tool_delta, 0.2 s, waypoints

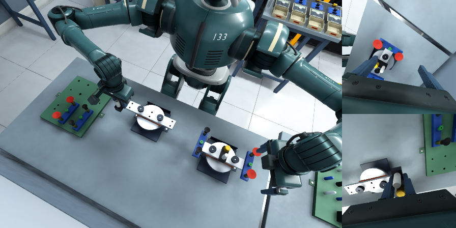R -160 614 359, -1 100 2, -90 -1 43, 23. L 310 541 97, 1 100 1, -11 1 -99, 110. Base. Camera 757, 5 89 46, 100 -6 0

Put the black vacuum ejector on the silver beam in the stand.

R484448494501500500489 L499500500 B499500500
